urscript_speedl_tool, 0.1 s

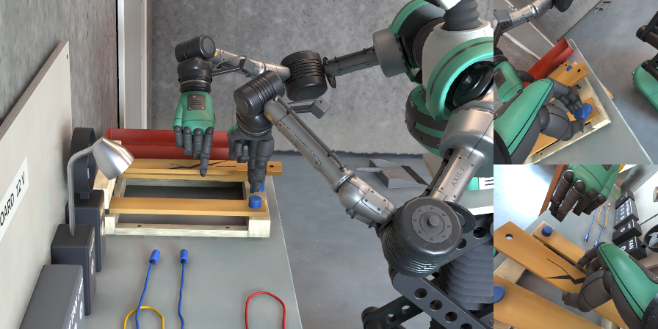R -54 574 1356, 4 100 1, 5 1 -100, 28, tips 16 17 124, 14 76 125, 6 45 62, -11 43 56, -22 42 51. L 47 554 1243, 0 100 0, 5 0 -100, 14, tips 15 -34 124, 24 -64 125, 6 -61 125, -10 -43 56, -22 -42 51. Base. Camera 1464, 2 39 92, 100 -5 0

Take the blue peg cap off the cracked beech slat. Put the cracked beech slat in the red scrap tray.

speedl(in_tool([0.006, -0.216, -0.018, -0.02, -0.03, 0.00]), a=5) # right
rq_move(220) # right
set_thumb([0.000, 0.000, 0.000]) # right
set_index([0.000, 0.000, 0.000]) # right
set_middle([0.000, 0.000, 0.000]) # right
set_ring([0.000, 0.000, 0.000]) # right
set_little([0.000, 0.000, 0.000]) # right
speedl(in_tool([0.000, 0.000, 0.000, 0.00, 0.00, 0.00]), a=5) # left
rq_move(254) # left
set_thumb([0.000, 0.000, 0.000]) # left
set_index([0.000, 0.000, 0.000]) # left
set_middle([0.000, 0.000, 0.000]) # left
set_ring([0.000, 0.000, 0.000]) # left
set_little([0.000, 0.000, 0.000]) # left
set_base([0.000, 0.000, 0.00])
